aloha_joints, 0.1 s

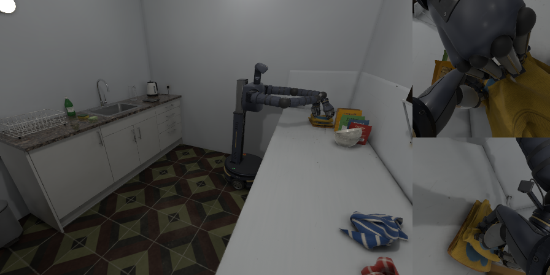R joints 89 19 -86 66 113 -60 -70, 637 9 964, 30 7 -95, -24 97 0, 2, tips 16 32 124, 21 49 125, 4 49 127, -12 44 121, -28 49 110. L joints 88 13 -84 48 97 -51 -54, 748 32 965, 39 9 -92, -23 97 0, 0, tips 21 -40 124, 22 -56 127, 7 -51 126, -12 -47 122, -27 -49 110. Torso joints 645. Base. Camera 604 -1993 1525, -46 79 -41, 86 50 -1
[1.536, 0.227, -1.465, 0.838, 1.693, -0.895, -0.940, 0.00, 0.021, -0.040, 0.124, 0.022, -0.056, 0.127, 0.007, -0.051, 0.126, -0.012, -0.047, 0.122, -0.027, -0.049, 0.110, 1.551, 0.334, -1.504, 1.146, 1.971, -1.051, -1.217, 0.02, 0.016, 0.032, 0.124, 0.021, 0.049, 0.125, 0.004, 0.049, 0.127, -0.012, 0.044, 0.121, -0.028, 0.049, 0.110, 0.645, 0.000, 0.000, 0.000]

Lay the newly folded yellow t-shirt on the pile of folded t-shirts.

[1.535, 0.211, -1.508, 0.821, 1.725, -0.861, -0.948, 0.00, 0.021, -0.077, 0.102, 0.019, -0.030, 0.114, 0.005, -0.039, 0.119, -0.012, -0.047, 0.122, -0.027, -0.049, 0.110, 1.531, 0.344, -1.502, 1.144, 1.965, -1.045, -1.236, 0.00, 0.020, 0.072, 0.104, 0.018, 0.026, 0.113, 0.005, 0.036, 0.119, -0.011, 0.042, 0.119, -0.028, 0.049, 0.110, 0.647, 0.000, 0.000, 0.000]
